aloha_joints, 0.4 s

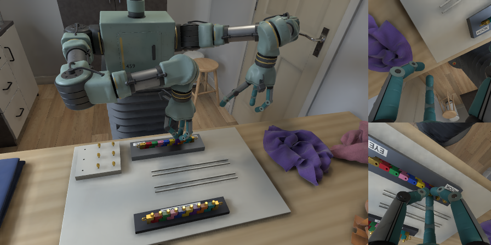R joints 89 1 -82 95 -132 121 143, 423 83 69, 0 0 -100, 1 100 0, 4, tips 0 -9 146, 8 5 147, -10 6 146. L joints 115 61 -98 111 -116 122 -83, 427 335 162, 0 0 -100, -1 -100 0, 86, tips 0 111 126, 18 -10 146, -18 -10 147. Torso joints 244. Base. Camera 987 -84 584, -75 24 -62, 26 96 6
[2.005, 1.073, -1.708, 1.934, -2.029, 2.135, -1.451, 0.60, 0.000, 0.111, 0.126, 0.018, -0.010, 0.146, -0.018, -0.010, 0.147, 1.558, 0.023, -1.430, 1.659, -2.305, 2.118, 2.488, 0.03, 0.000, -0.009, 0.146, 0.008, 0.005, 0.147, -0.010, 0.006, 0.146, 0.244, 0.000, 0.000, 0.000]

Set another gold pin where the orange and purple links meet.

[2.005, 1.073, -1.708, 1.934, -2.029, 2.135, -1.451, 0.61, 0.000, 0.113, 0.125, 0.019, -0.010, 0.147, -0.019, -0.010, 0.147, 1.557, 0.023, -1.430, 1.659, -2.307, 2.117, 2.489, 0.05, 0.000, -0.010, 0.146, 0.010, 0.006, 0.147, -0.012, 0.007, 0.146, 0.244, 0.000, 0.000, 0.000]
